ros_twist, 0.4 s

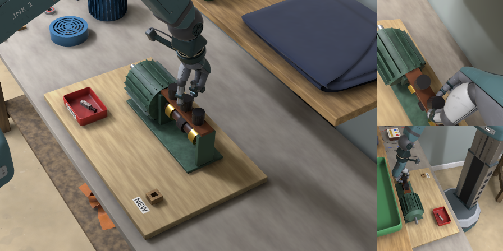R 656 4 1021, -37 -1 -93, 93 1 -37, 15, tips 15 25 124, 15 67 125, 6 43 71. Camera -200 -739 1979, 56 48 -68, 67 -74 3

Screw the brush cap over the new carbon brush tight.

twist: {linear: {x: -0.002, y: -0.005, z: 0.000}, angular: {x: 0.48, y: -0.15, z: -1.63}}
gripper: {position: 0.000}
thumb: {thumb_x: 0.003, thumb_y: 0.012, thumb_z: -0.003}
index: {index_x: 0.002, index_y: -0.013, index_z: -0.004}
middle: {middle_x: 0.000, middle_y: 0.000, middle_z: -0.011}
